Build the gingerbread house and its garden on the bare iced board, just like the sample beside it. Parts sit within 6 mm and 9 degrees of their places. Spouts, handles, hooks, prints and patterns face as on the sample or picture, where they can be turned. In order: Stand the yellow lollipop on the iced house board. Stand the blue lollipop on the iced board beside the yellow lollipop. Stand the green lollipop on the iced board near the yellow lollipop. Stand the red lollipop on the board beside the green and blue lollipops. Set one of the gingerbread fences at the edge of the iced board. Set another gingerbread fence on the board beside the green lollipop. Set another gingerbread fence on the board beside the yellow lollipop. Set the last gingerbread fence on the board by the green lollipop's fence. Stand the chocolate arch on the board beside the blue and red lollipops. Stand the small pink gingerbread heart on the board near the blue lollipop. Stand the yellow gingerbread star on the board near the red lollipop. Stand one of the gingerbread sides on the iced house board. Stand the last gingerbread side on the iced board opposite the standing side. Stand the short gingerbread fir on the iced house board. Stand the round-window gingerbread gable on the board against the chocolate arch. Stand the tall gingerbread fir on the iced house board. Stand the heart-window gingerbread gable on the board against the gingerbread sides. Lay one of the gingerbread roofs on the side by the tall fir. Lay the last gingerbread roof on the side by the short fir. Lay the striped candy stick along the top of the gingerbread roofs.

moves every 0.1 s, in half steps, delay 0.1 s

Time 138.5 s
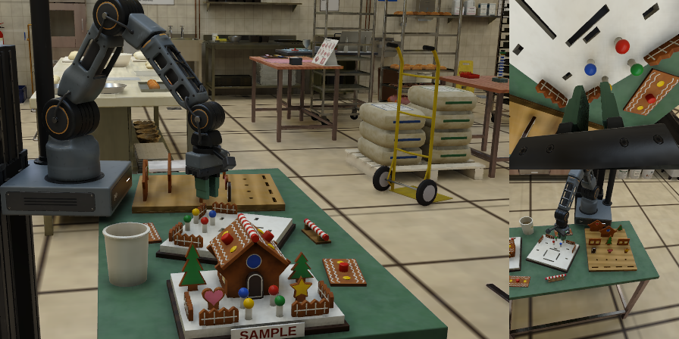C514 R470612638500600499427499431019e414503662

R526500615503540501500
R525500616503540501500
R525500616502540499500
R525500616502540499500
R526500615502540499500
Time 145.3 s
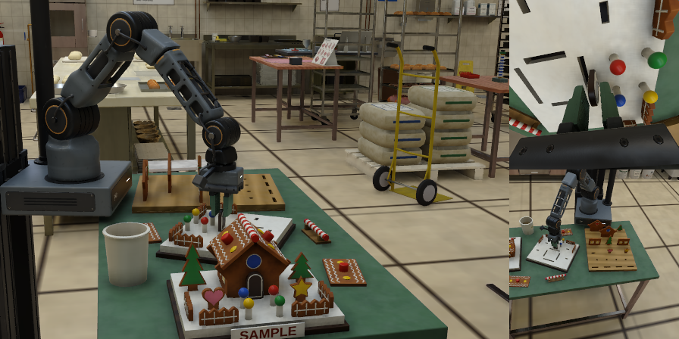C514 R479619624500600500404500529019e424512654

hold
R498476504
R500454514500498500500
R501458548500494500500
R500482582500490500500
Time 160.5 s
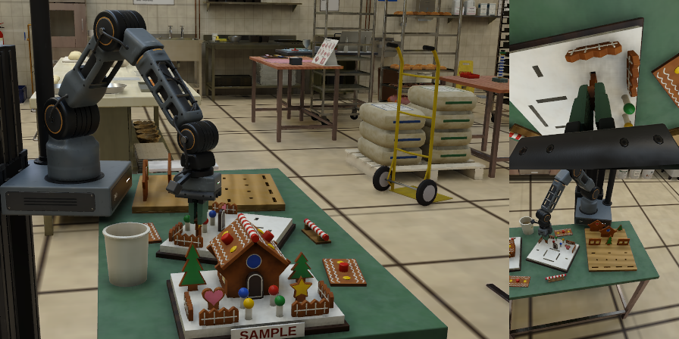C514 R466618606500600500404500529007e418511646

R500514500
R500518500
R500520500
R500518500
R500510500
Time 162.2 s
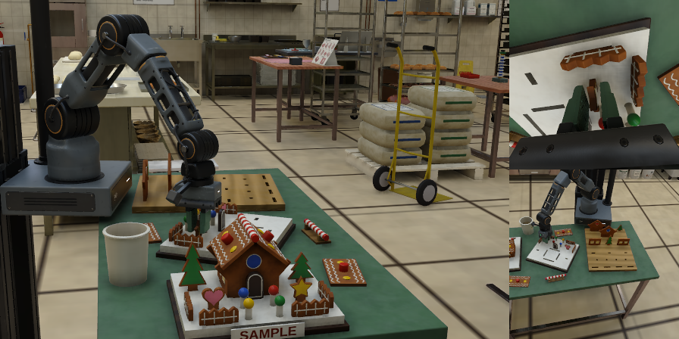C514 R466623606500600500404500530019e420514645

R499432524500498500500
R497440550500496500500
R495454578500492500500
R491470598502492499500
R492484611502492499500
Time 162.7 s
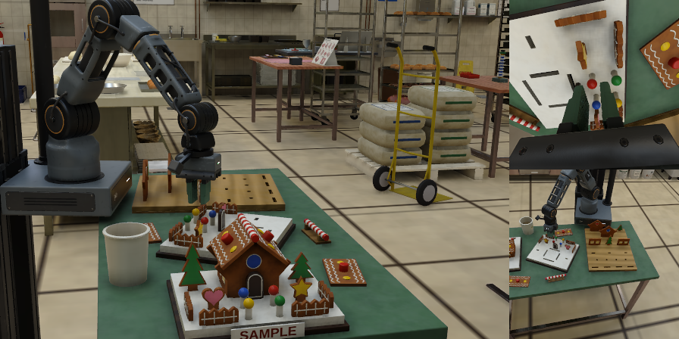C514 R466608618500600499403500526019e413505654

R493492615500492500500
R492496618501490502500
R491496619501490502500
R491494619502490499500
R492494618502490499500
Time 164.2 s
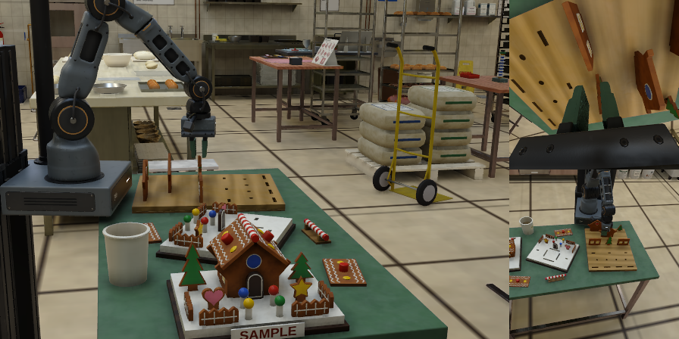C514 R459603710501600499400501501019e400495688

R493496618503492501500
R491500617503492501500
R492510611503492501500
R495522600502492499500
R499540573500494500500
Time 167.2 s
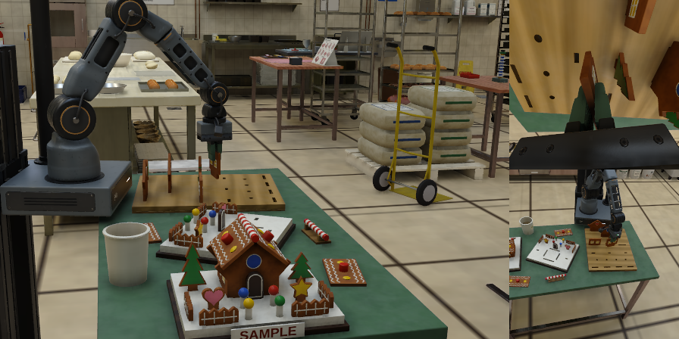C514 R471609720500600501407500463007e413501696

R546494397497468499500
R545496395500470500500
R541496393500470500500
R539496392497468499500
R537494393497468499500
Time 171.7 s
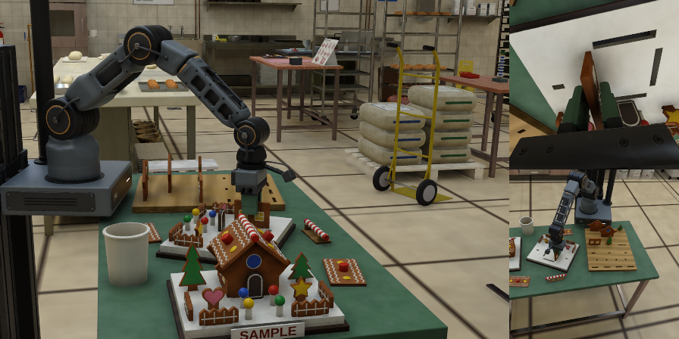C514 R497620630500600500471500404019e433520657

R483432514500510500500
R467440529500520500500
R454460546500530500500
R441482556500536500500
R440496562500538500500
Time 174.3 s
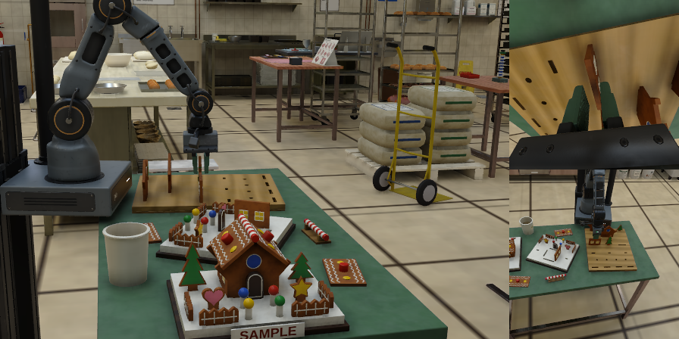C514 R461611693500600500400500491019e406497685

R501542502
R500546500
R500534500
R500520500499500498496
hold
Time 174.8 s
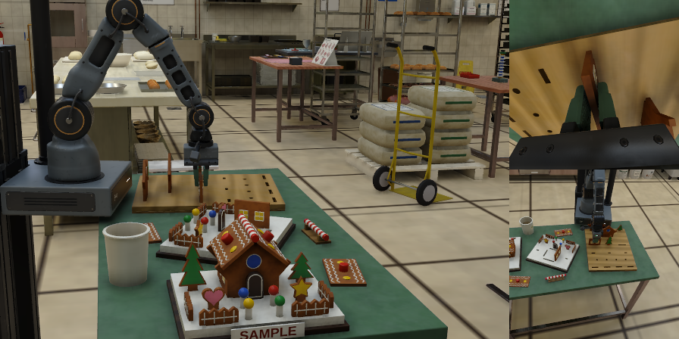C514 R461621693500600500400500490010e414500686

R500502500500500500497
R500500500
hold
hold
R501472497500498500497
R502444492500496500500
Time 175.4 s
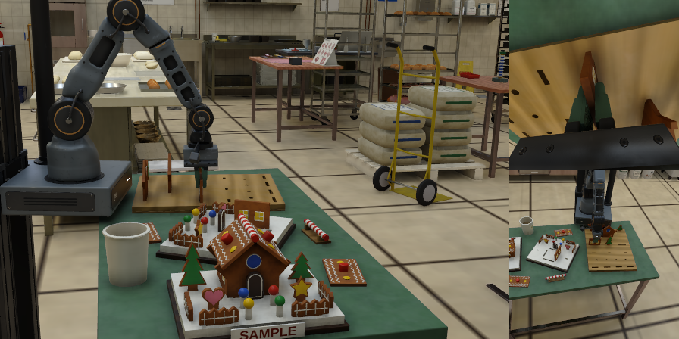C514 R461621693500600500400500490007e414501686

R503434464499488498500
R506442433500476500500
R510456407500466500500
R511468394500462500500
R513474390498460501500
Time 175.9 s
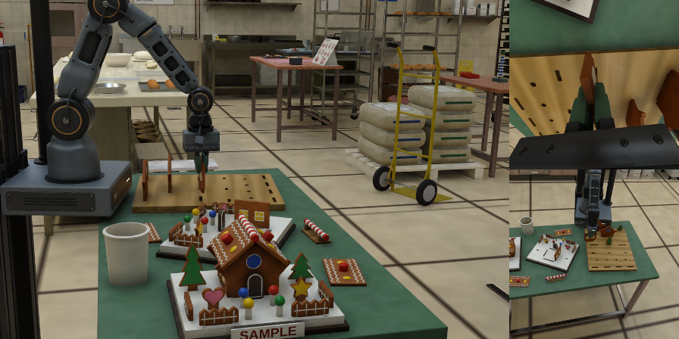C514 R463607681500600500403500475007e404496680

R517476390498458501500
R520476390498458501500
R524476392498460501500
R530476393497460499500
R534476396499458498500
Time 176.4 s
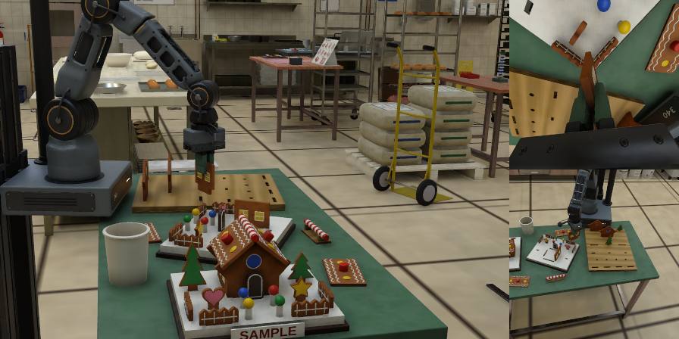C514 R467601653500600500419500442007e405496672

R540476398500458500500
R547478401498460501500
R555482403498460501500
R559492408498460501500
R556514414499462498500
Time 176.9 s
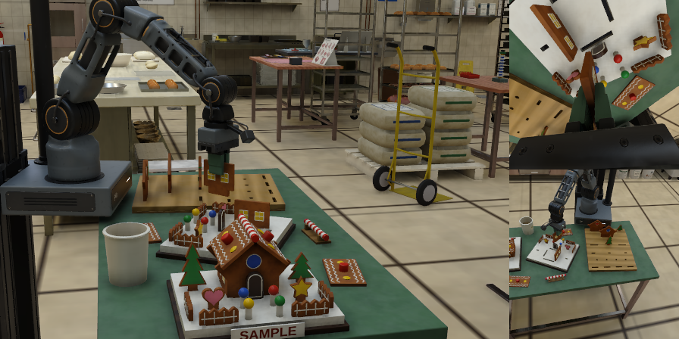C514 R479595627500600501446500416007e413503661

R551538425499466498500
R539562443499476498500
R526576463498484501500
R514576481
R507566493499496498500
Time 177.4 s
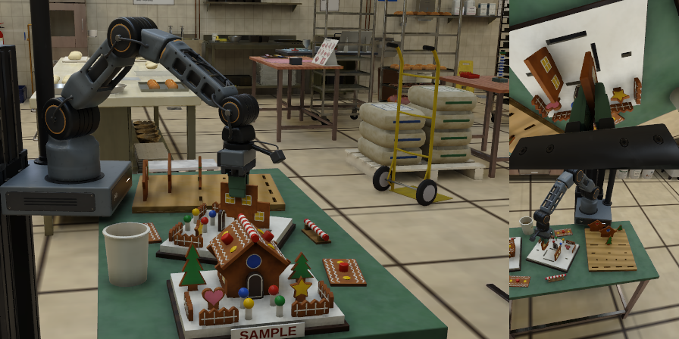C514 R490606609499600501469500405007e426516649

R502540499
hold
hold
hold
R500500500
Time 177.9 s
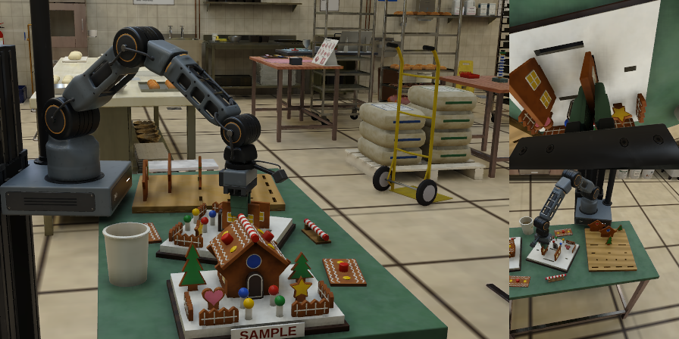C514 R491615608500600500471500404007e429521647

R500502500
R498506501
R500510500
R500514500
R500518500
R498520501
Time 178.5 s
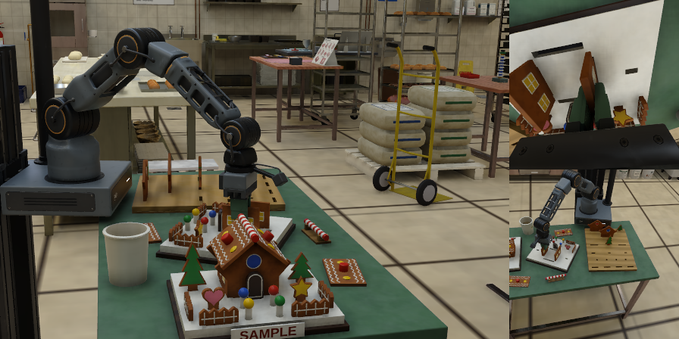C514 R491617608500600500471500404007e429521647

R500518500
hold
hold
R500500500
hold
R500500500500500500512
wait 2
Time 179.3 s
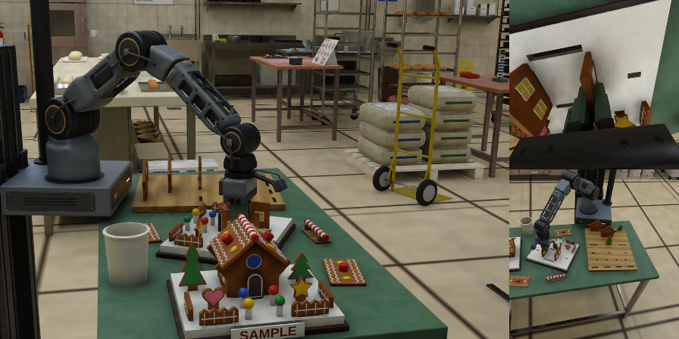C514 R490620608500600500471500404007e430523646

hold
hold
hold
hold
hold
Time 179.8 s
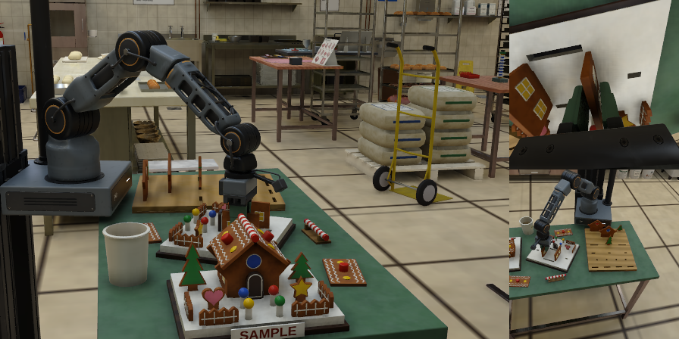C514 R490620608500600500471500404019e430523646

hold
hold
hold
hold
hold
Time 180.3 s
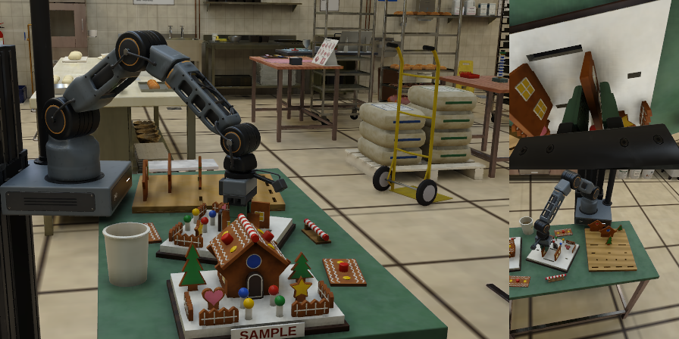C514 R490620608500600500471500404019e430523646

hold
R500474500
R498448504
R489434519500504500500
R476438540500510500500
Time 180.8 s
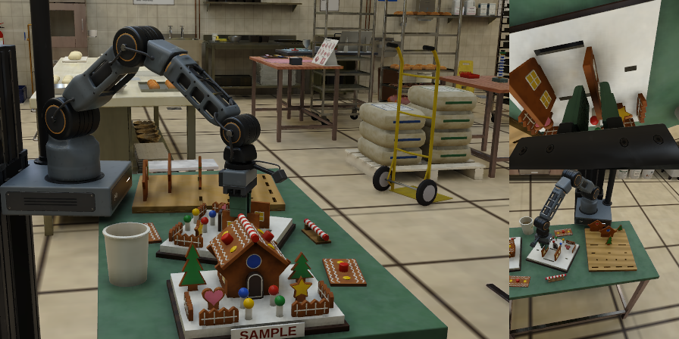C514 R490613609500600500471500404019e429520647

R466452564500516500500
R455470583500520500500
R450486594501524502500
R446492599501524502500
R445494602501524502500
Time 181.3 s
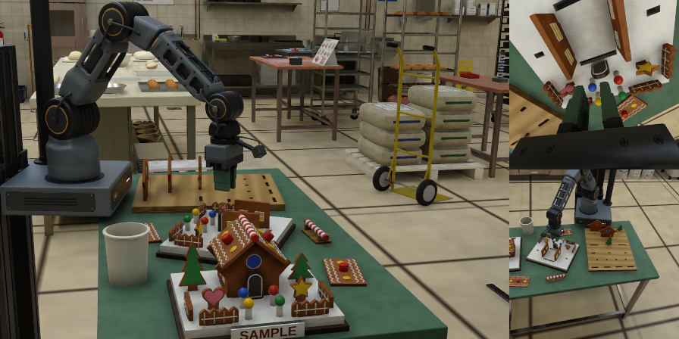C514 R480604628500600500455500411019e418506658

R445494602500524500500
R445494602502526499500
R445496602503526501500
R445496602503524501500
R445494602501524502500
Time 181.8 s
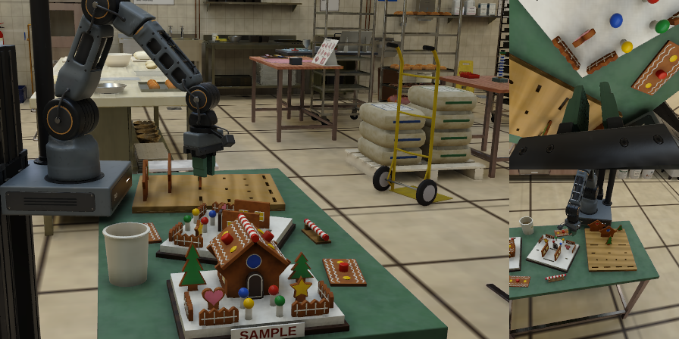C514 R465602655500600500436500423019e405497671

R445494602500526500500
R445494602500526500500
R445494602503524501500
R448494602503524501500
R446496603503524501500
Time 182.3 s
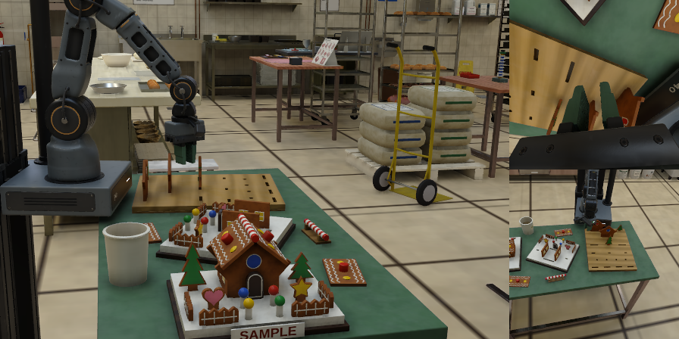C514 R450601681500600499420500439019e390492680

R446496603503524501500
R445494602503526501500
R445494602501526502500
R446494603501524502500
R445494604503524501500
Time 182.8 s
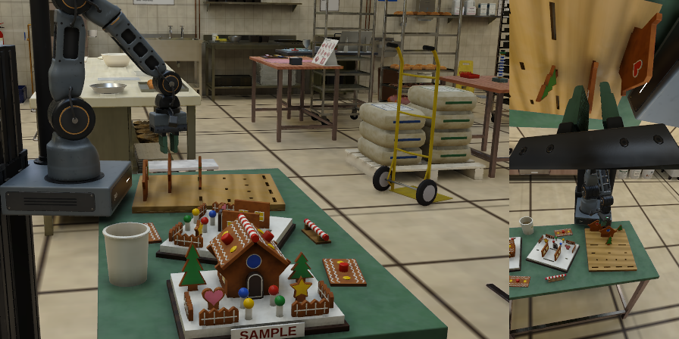C514 R436599708500600499409500459019e381491681

R445494604503526501500
R445498602503524501500
R449506599501524502500
R451514593501522502500
R456530585501520502500
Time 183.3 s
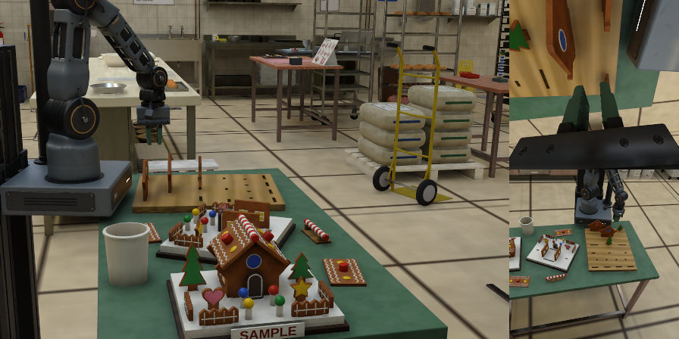C514 R422599733500600499402500480019e382491685

R464544572503516501500
R476556550503512501500
R487556528
R496536512501502502500
hold
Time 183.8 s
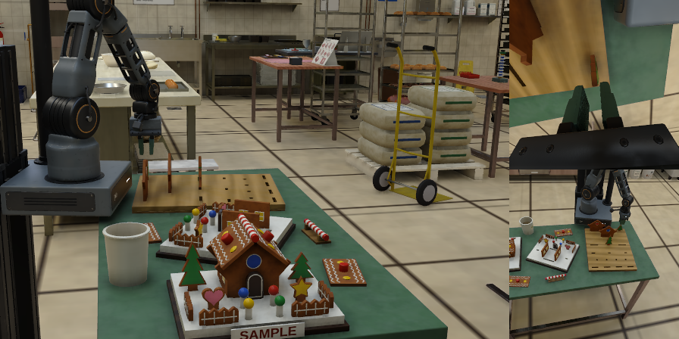C514 R415611746500600499400500490019e388494700

hold
hold
R499516498500500500495
R499532496
R501548497
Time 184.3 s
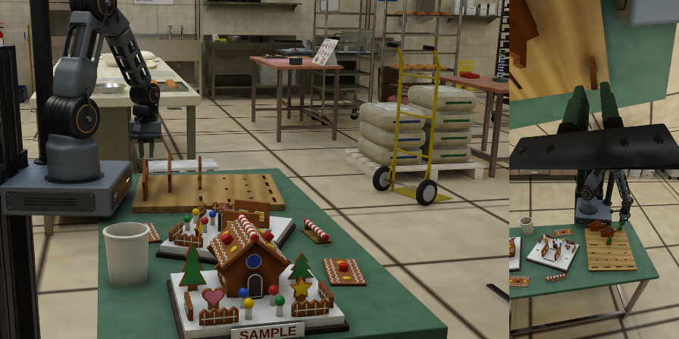C514 R415614746500600500400500491019e390495702

R500554500
R500542500500500500496
R500524500
R500508500502500499497
R500502500
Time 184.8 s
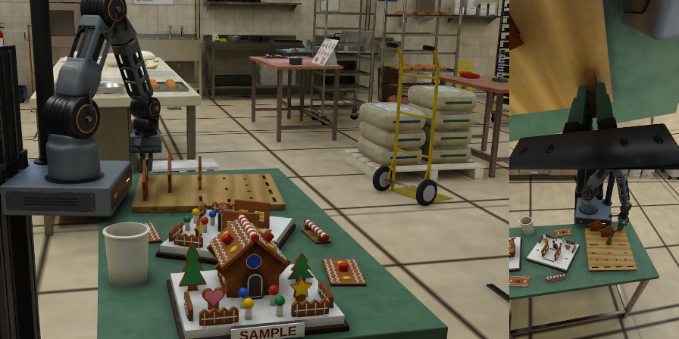C514 R415624746500600500400500491008e395499710

hold
hold
R501474497500500500497
R503444493
R506426484
R511426473500502500500
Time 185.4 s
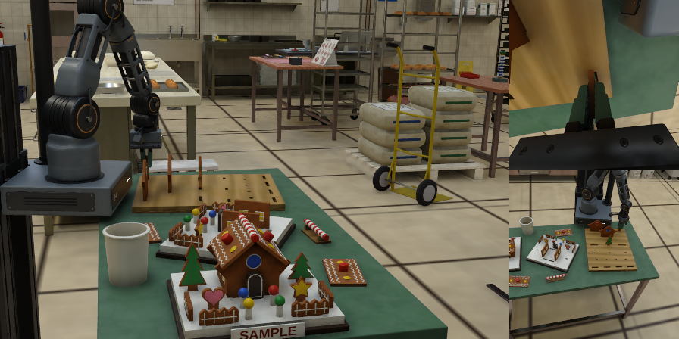C514 R415618746500600500400500490007e392497706

R517430464
R522432454500504500500
R526440442498504501500
R531448431497506499500
R534456424497506499500
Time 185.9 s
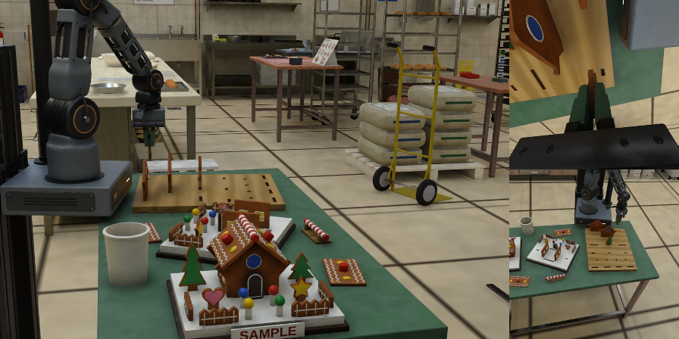C514 R420600735500600501400500493007e382491687

R538462419499506498500
R540470413500506500500
R543476409500506500500
R543482406497506499500
R545486405497506499500
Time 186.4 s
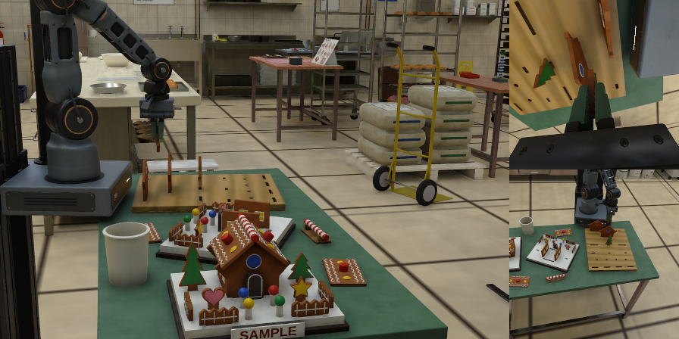C514 R430591714500600501400500499007e372491677

R547490401497508499500
R547494398497508499500
R548496396497508499500
R548500396497508499500
R550502394497508499500
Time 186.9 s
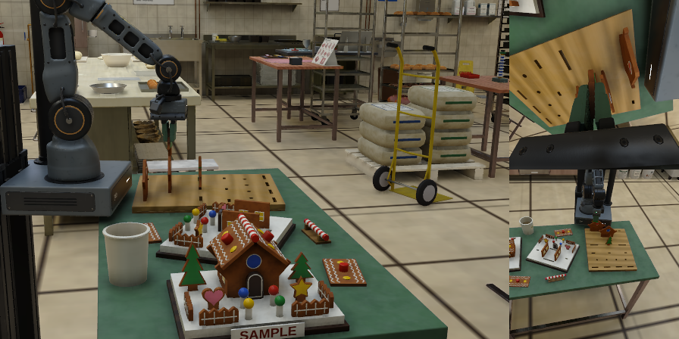C514 R441588689500600501400500505007e371491679

R550506392497508499500
R550506392500508500500
R550506392500508500500
R550506392497506499500
R549508393497506499500
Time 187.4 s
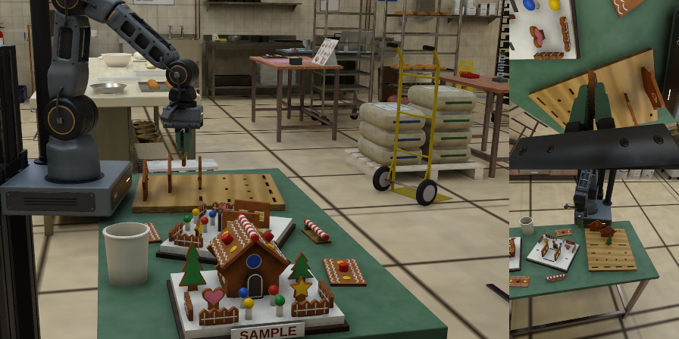C514 R454589661500600501401499513007e386491678

R549506393497508499500
R551508393497508499500
R551510393499508498500
R548512396500508500500
R547516398500508500500
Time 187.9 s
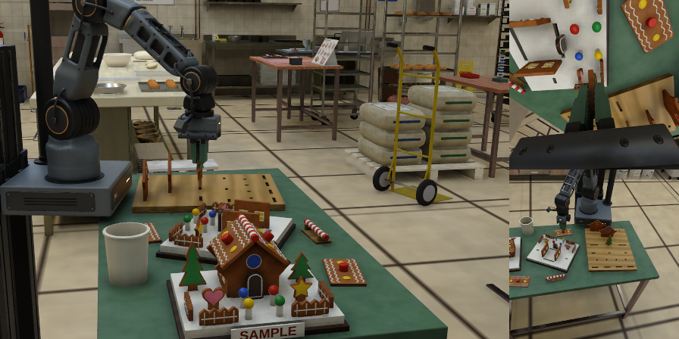C514 R466590634500600501402500519007e402496667

R547522401497506499500
R545530405497506499500
R541536410499506498500
R539546418499506498500
R536554428500506500500
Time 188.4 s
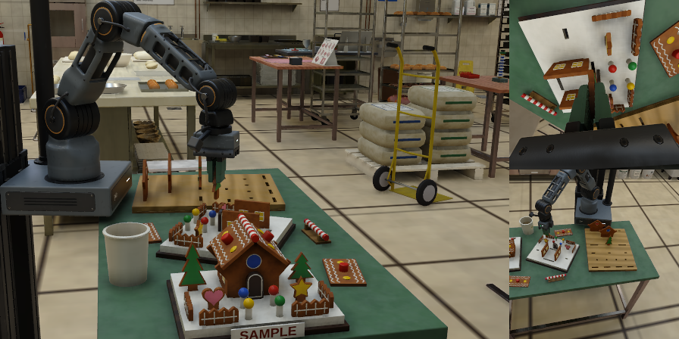C514 R478596609500600501403500525007e416507652

R529566439498506501500
R524574453
R516574470499502498500
R509564484
R504540495
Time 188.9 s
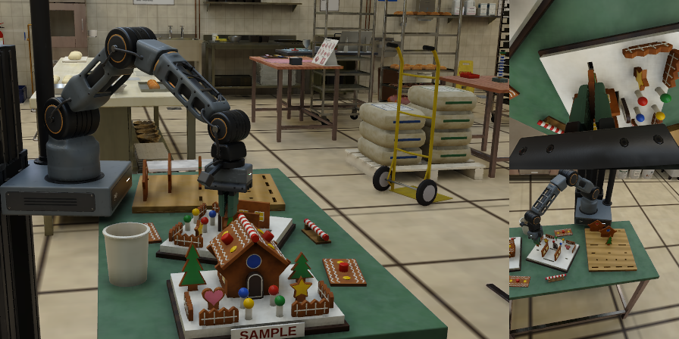C514 R484612594499600500404499529007e426522641

hold
hold
R500500500
hold
R500502500
R503504501
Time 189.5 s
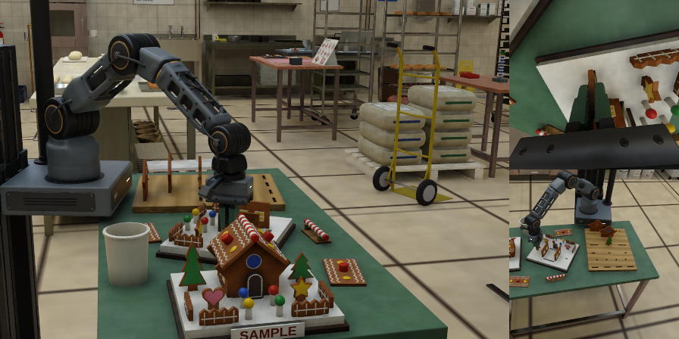C514 R485617594500600500404500529007e427525640

R503508501
R501512502
R500516500
R500518500
R500518500
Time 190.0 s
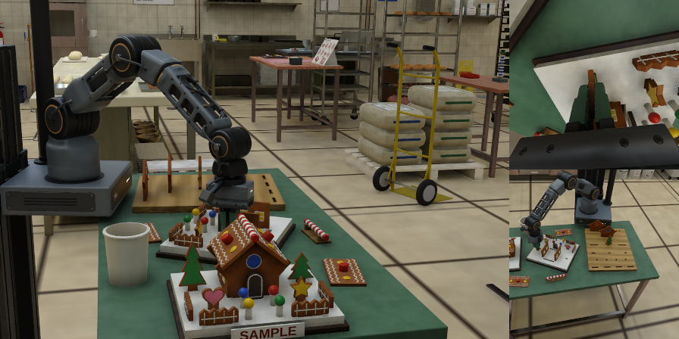C514 R485620594500600500404500529007e428526639

R500516500
R500510500
hold
hold
R500502500500500500512
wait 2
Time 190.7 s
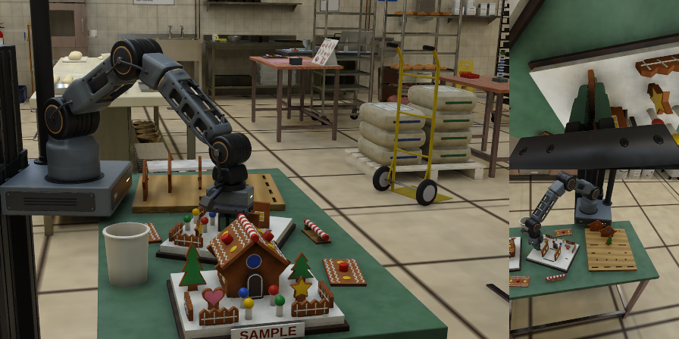C514 R485623594500600500404500529007e429527639

hold
hold
hold
hold
hold
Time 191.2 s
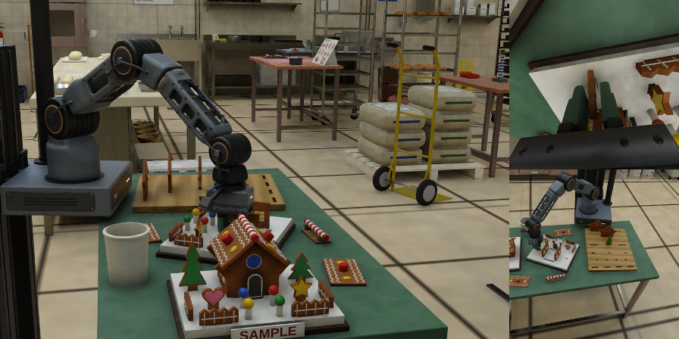C514 R485623594500600500404500529019e429527639

hold
hold
hold
hold
R500474500
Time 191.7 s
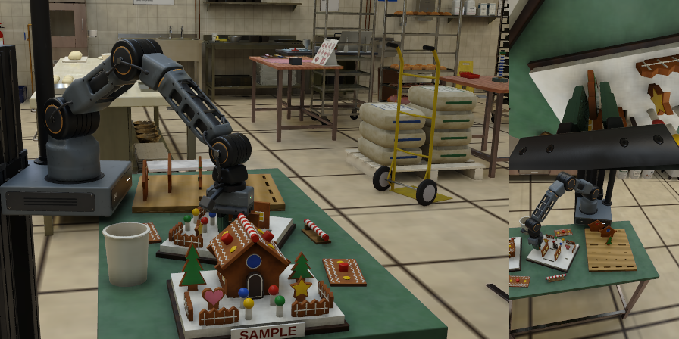C514 R485623594500600500404500529019e429527639

R498446501
R497430509
R492430520500498500500
R485438542500496500500
R476450564500494500500
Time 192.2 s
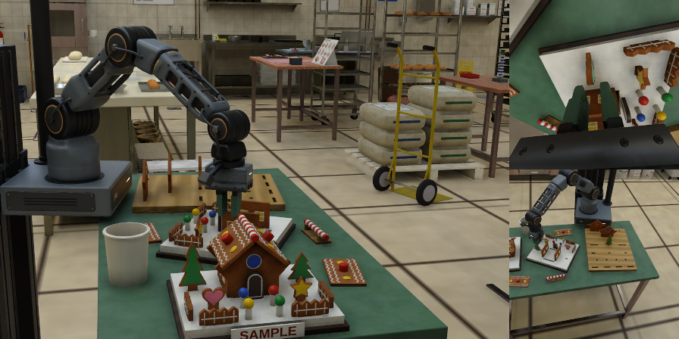C514 R484609597500600500404500528019e425520642

R467466584500492500500
R464480594501492502500
R460490599501492502500
R460494602500492500500
R459494604500490500500
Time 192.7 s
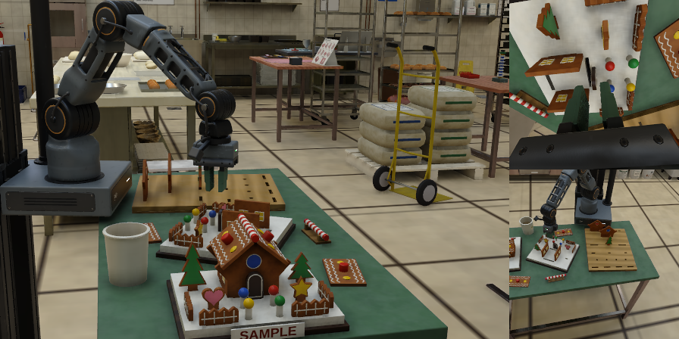C514 R475602620500600500402500522019e416506655

R460496606501490502500
R460496606501490502500
R459496604501490502500
R459496604502490499500
R459496604502492499500
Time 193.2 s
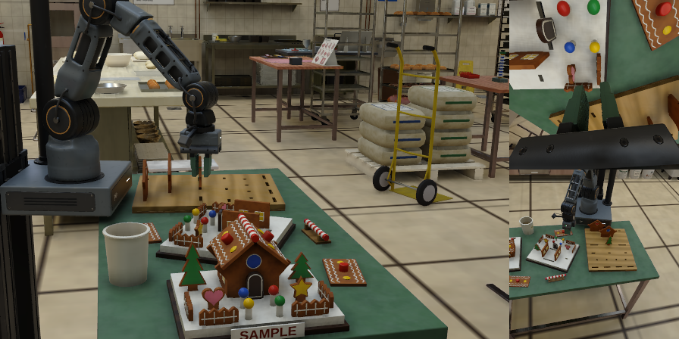C514 R464600647500600499401500512019e404497669

R460496606501492502500
R460496606501490502500
R460496606503490501500
R460496606502490499500
R460496606500490500500
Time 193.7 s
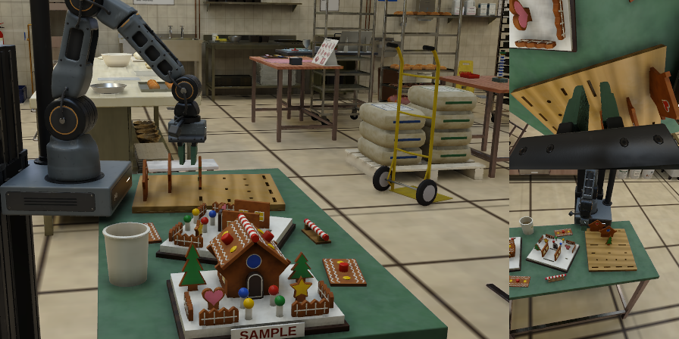C514 R453599675500600500400500504019e392492678

R460496606501490502500
R460494606503492501500
R460494606503492501500
R460496606503490501500
R463498602501490502500
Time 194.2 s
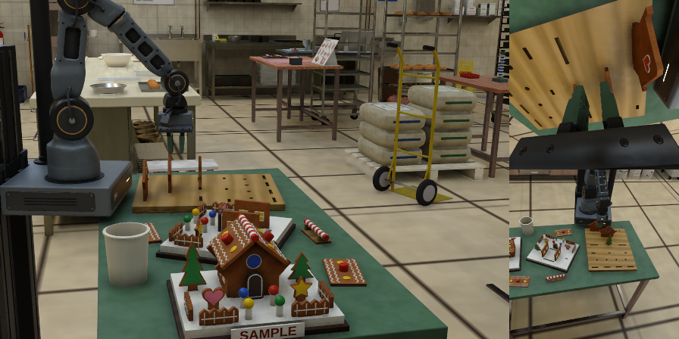C514 R443598702500600499400500496019e383491682

R470508585501492502500
R479516562
R489514534503498501500
hold
hold
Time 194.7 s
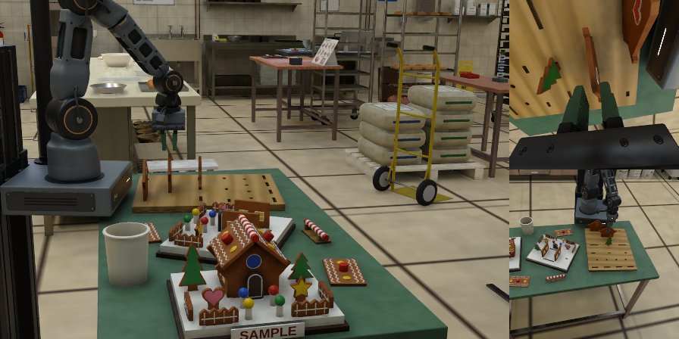C514 R436600718500600500400500491019e385491685

hold
hold
hold
R501516502500502500495
R501534504
R501550504
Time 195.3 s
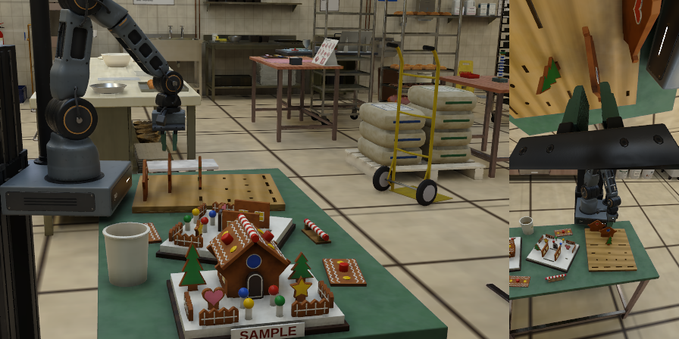C514 R437601718500600500400500491019e386492686

R499552503
R500540500500500500496
R500524500
R500510500500500500497
hold
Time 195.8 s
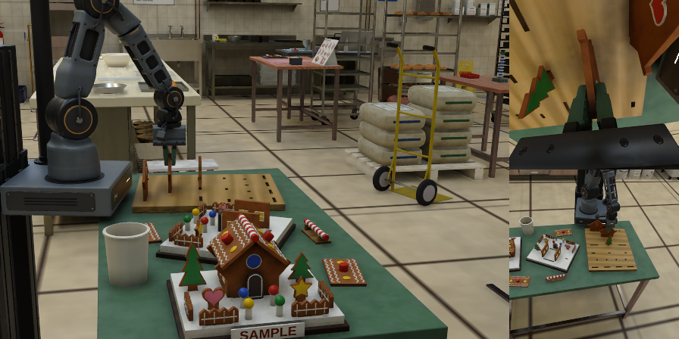C514 R437612719499600500400499492010e395494691

hold
R501474497
R504448492501500497497
R513440469501504497505
R525448444500506500500
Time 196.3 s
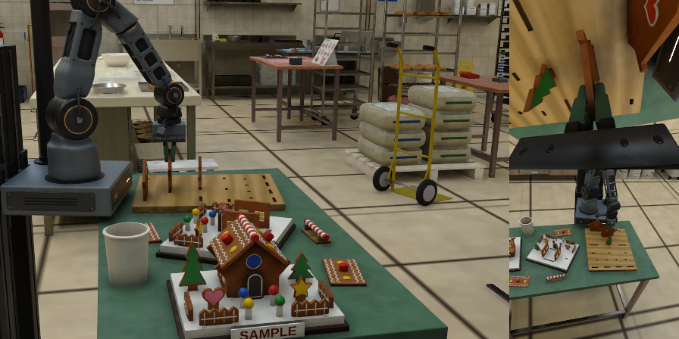C514 R437607718500600500400500492007e390493689

R537462422498510501500
R544474408498510501500
R547482401499512498500
R547484398499512498500
R547484398497510499500
